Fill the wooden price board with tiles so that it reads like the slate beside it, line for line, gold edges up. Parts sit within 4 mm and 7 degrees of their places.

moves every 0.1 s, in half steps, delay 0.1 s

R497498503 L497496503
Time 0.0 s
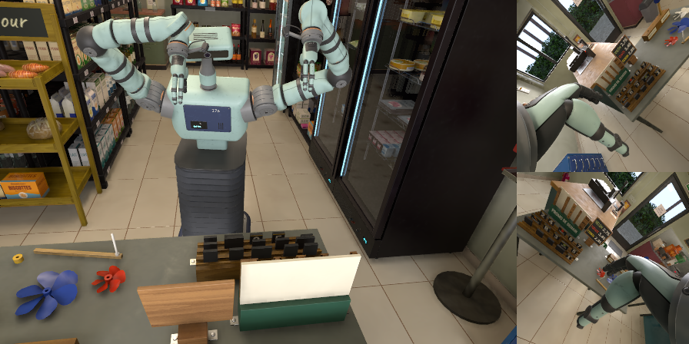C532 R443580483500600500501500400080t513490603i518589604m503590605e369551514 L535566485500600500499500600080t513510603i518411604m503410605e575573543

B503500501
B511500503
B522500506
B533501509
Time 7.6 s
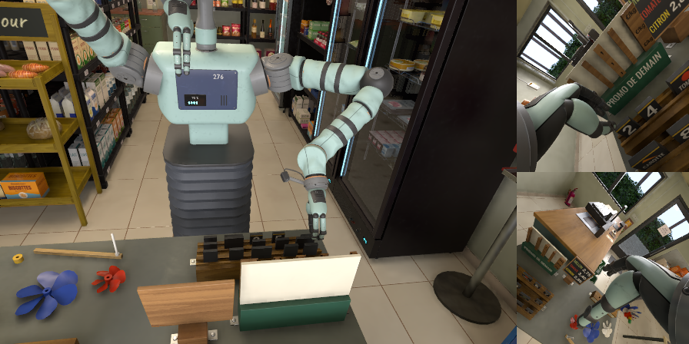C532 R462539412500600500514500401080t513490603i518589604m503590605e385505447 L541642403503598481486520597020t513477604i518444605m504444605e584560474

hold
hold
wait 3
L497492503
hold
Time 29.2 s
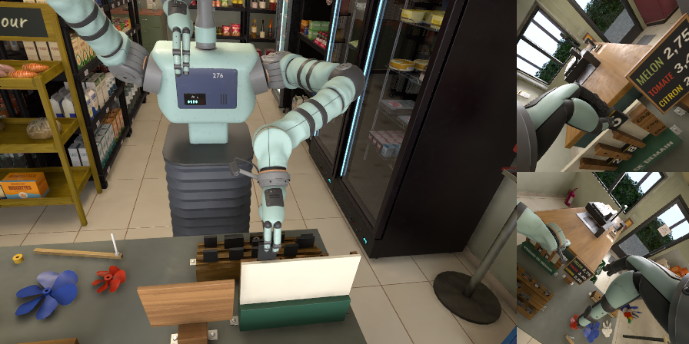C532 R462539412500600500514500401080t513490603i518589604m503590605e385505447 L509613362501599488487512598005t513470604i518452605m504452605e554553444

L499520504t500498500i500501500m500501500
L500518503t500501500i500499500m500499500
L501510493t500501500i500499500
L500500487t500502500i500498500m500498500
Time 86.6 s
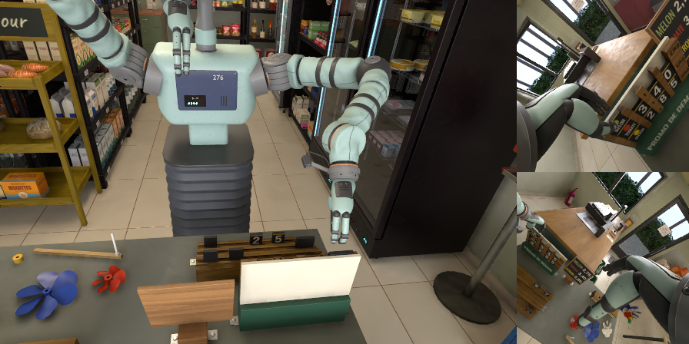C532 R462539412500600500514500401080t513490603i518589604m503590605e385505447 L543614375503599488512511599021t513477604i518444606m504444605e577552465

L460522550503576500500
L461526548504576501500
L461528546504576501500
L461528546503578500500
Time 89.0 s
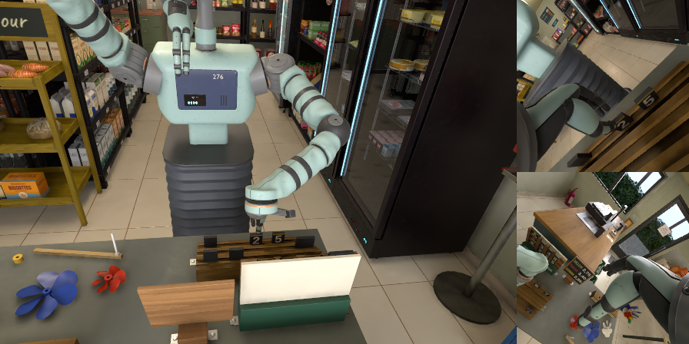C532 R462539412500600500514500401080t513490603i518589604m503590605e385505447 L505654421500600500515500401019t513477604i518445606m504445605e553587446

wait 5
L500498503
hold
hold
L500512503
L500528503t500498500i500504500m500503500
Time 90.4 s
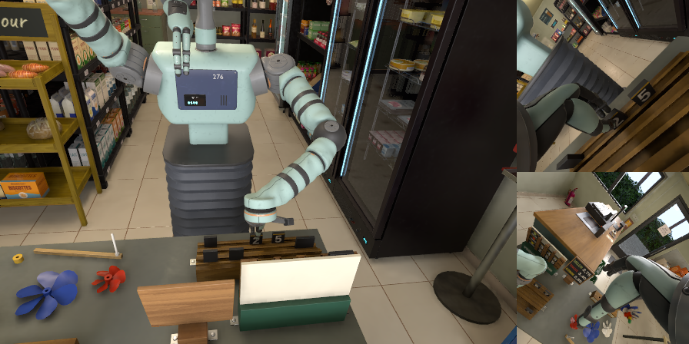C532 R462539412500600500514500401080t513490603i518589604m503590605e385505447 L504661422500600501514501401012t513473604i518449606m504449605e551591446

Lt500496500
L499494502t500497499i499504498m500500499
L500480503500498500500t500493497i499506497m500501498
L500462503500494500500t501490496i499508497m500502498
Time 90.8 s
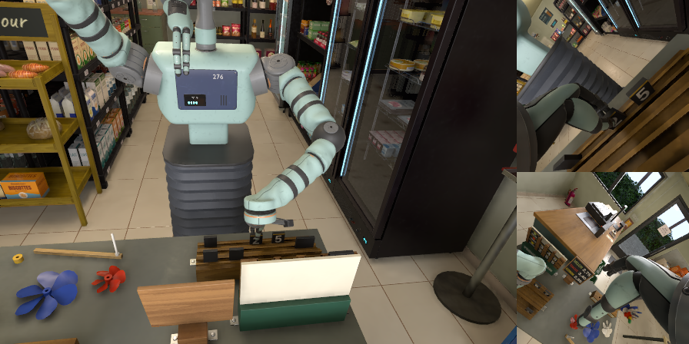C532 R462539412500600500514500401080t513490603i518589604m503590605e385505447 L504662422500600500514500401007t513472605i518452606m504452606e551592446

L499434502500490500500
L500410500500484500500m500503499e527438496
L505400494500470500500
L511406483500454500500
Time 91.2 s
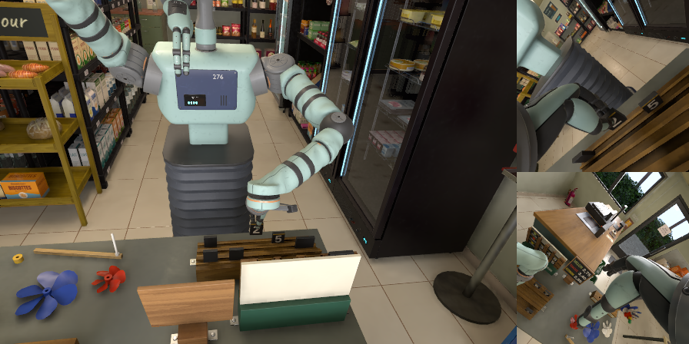C532 R462539412500600500514500401080t513490603i518589604m503590605e385505447 L505649421500600500522500402005t513470604i518453605m503452605e555583446

L518430471502440501500
L523456465502430501500
L526468462502426501500
L525472459502424501500
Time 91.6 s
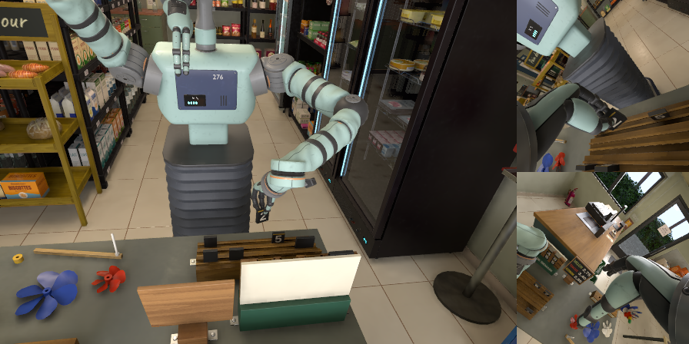C532 R462539412500600500514500401080t513490603i518589604m503590605e385505447 L508633415500600500561500421005t513470604i518453605m503452605e564573450

L524472460500424500500e533482529
L526472462500426500500e533478532
L526472462499426502500e530480529
L523472462499426502500e529480531
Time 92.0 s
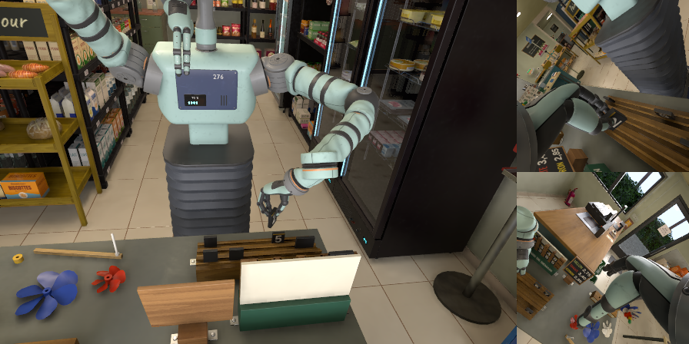C532 R462539412500600500514500401080t513490603i518589604m503590605e385505447 L514628406500600501595501468005t513470604i518453605m503452605e572569456

L524472460499426502500e523474526
L524472460500426500500e518472522
L523472462498426499500e513466518
L523472462497426500500
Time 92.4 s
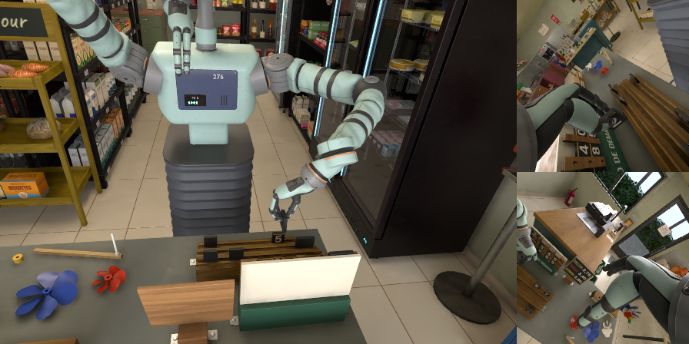C532 R462539412500600500514500401080t513490603i518589604m503590605e385505447 L520622397499600500597501525005t513470604i518453605m503452605e577563463

L523470462499424502500
L523470462499424502500
L521470461498426499500
L521472461498426499500
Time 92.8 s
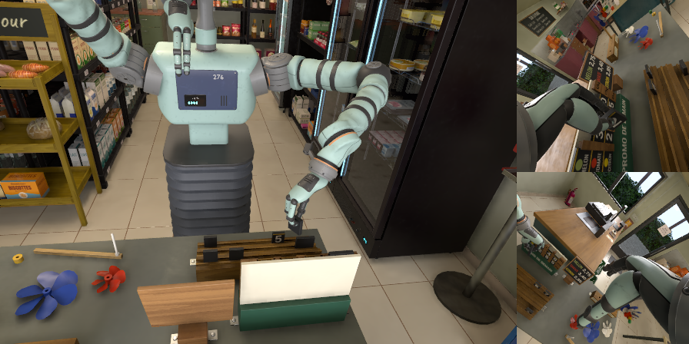C532 R462539412500600500514500401080t513490603i518589604m503590605e385505447 L526616388498600499567502574005t513470604i518453605m503452605e578554465

L521472461498424499500
L523472459500426500500
L520484452498434499500
L517498447498446499500
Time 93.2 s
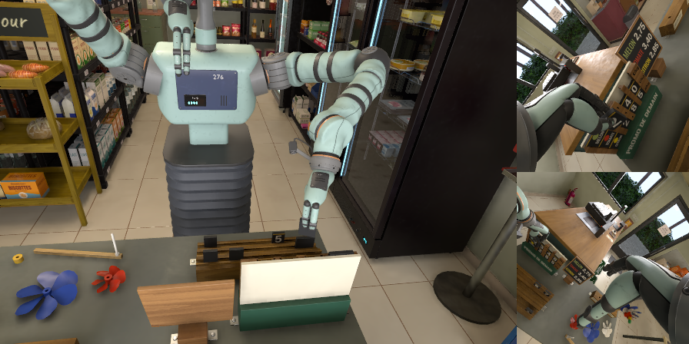C532 R462539412500600500514500401080t513490603i518589604m503590605e385505447 L531611378499600498517502599005t513470604i518453605m503452605e573545462

L509506453500464497500
L505510468500480497500e466506465
L501506483500490497500
hold
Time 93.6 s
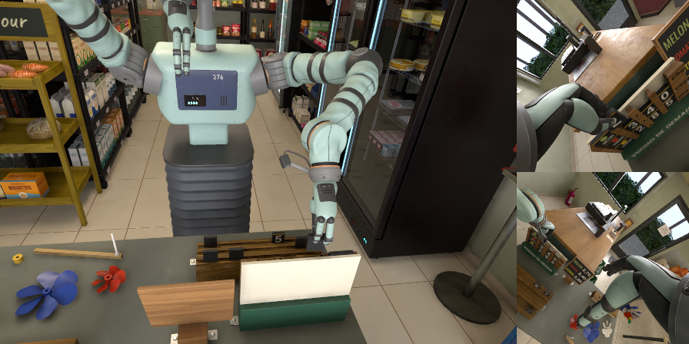C532 R462539412500600500514500401080t513490603i518589604m503590605e385505447 L534612368500600498487502599005t513470604i518453605m503452605e566545454

hold
hold
hold
L499498502
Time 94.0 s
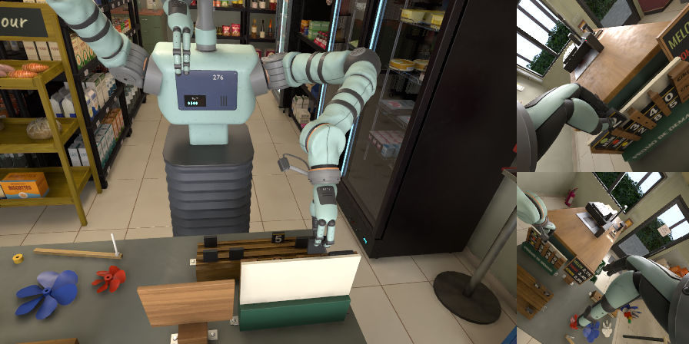C532 R462539413500600500514500401080t513490603i518589604m503590605e385505447 L534612367501600498486502599005t513470604i518453605m503452605e565545454

hold
hold
L498498496496496505500
L499502492494492511500
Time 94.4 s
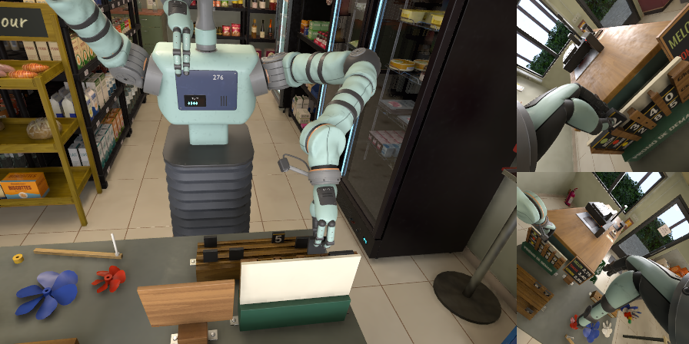C532 R462539412500600500514500401080t513490603i518589604m503590605e385505447 L534613367501600498486502599005t513470604i518453605m503452605e565545454

L498510496497494507500
L497518500t501493498i500506498m500502500
L497522503t500498499i500502499m500501500
L497520503t500501500i500499500m500499500
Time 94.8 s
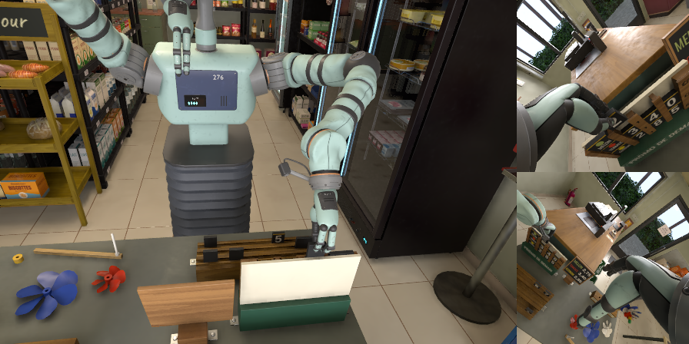C532 R462539412500600500514500401080t513490603i518589604m503590605e385505447 L534615365496600495482504598005t513470604i518453606m503452605e565547453

L497512503t500501500i500498500
L499502502t500501500i500498500m500498500
Lt500502500i500497500m500497500
Lt500506500i500493500m500494500
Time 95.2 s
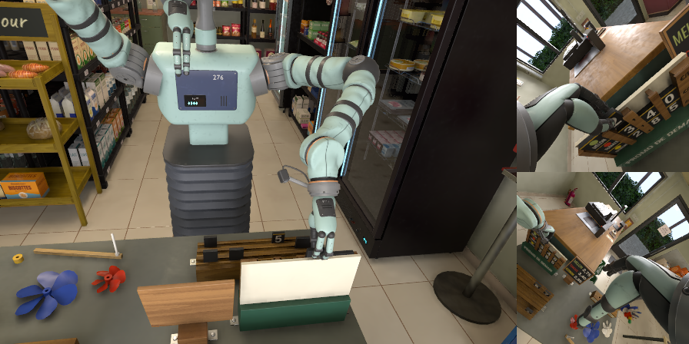C532 R462539412500600500514500401080t513490603i518589604m503590605e385505447 L534619365496600495482504598009t512472604i518451606m503450605e565549452

Li500492500m500494500
Lt500504500i500494500
hold
hold
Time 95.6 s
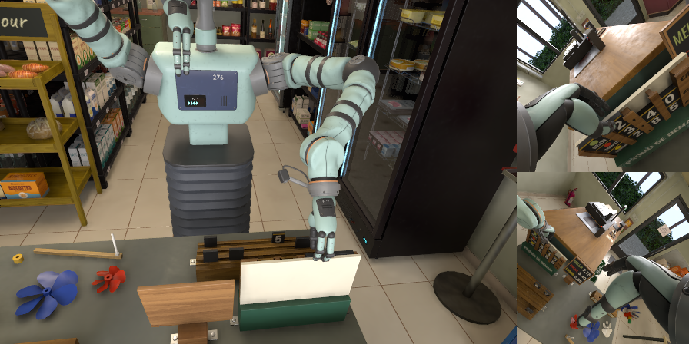C532 R462539412500600500514500401080t513490603i518589604m503590605e385505447 L534619365496600495482504598020t512477604i518444606m503444605e565549452

hold
hold
L496480505
L489466507i500501499
L457472522497500497500t501496500i500504499m500501500
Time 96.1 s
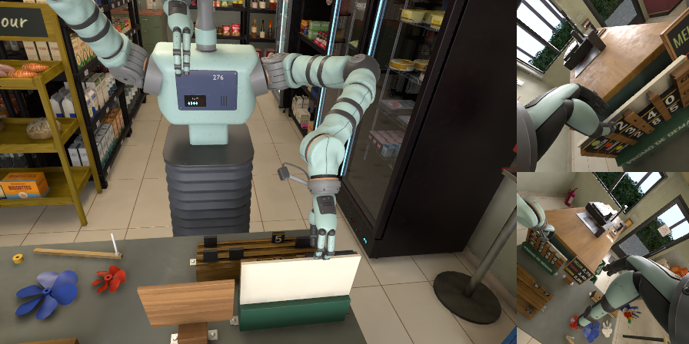C532 R462539412500600500514500401080t513490603i518589604m503590605e385505447 L533616366496600495482504598022t512478604i518443606m503444605e565548453

L426490538495500496500t500499500i500501500
L411510544494502498500t501497500i500502500
L408530544494502498500t500501500i500499500
L408538544494502498500i500499500e461510469
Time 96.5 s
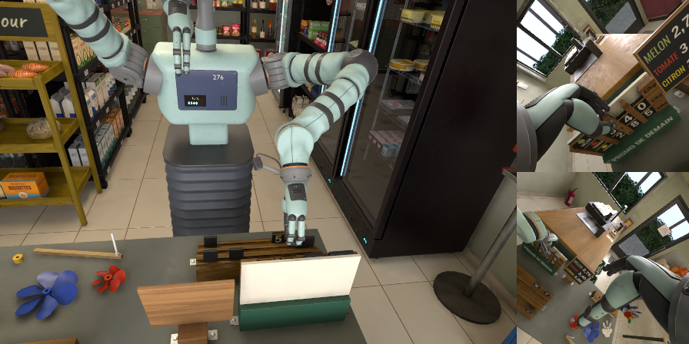C532 R462539413500600500514500401080t513490603i518589604m503590605e385505447 L518616373498600491483509598018t513476604i518445605m503445605e563546452

L408540544494500498500e453516465
L408540544494500498500e452526464
L410542546494502498500e445530463
L410540546495502496500
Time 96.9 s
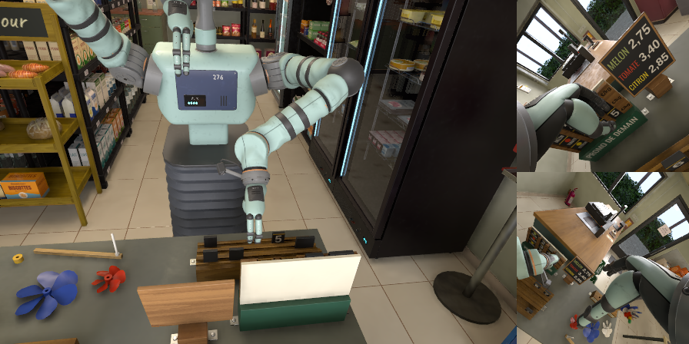C532 R462540412500600500514500401080t513490603i518589604m503590605e385505447 L498626383500599486484514598019t513477604i518444605m503445605e553549444

L411538544495502496500
L418546542494502498500
L430550536494500498500
L457548522496500499500
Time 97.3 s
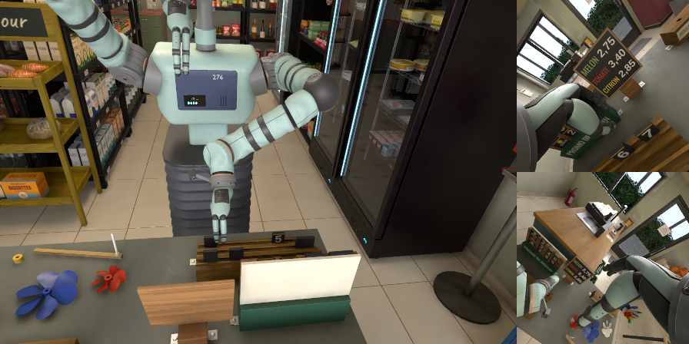C532 R462539412500600500514500401080t513490603i518589604m503590605e385505447 L479637392502598482485518597019t513477604i518444605m503445605e538557437

L484542510e477534494
L498524506
L500506503
L502500501
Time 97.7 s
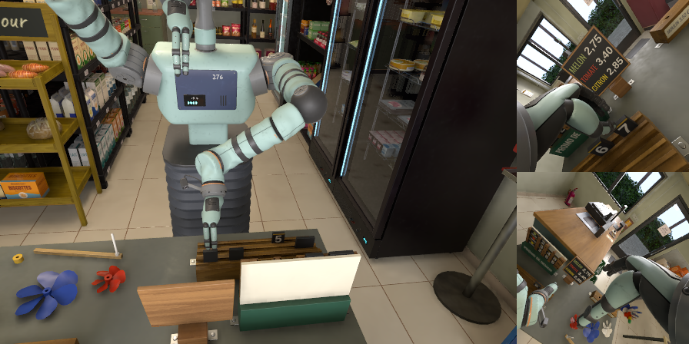C532 R462539412500600500514500401080t513490603i518589604m503590605e385505447 L475644393503598481485519597019t513477604i518444605m503445605e532564435

L500498503498500499500
hold
hold
hold
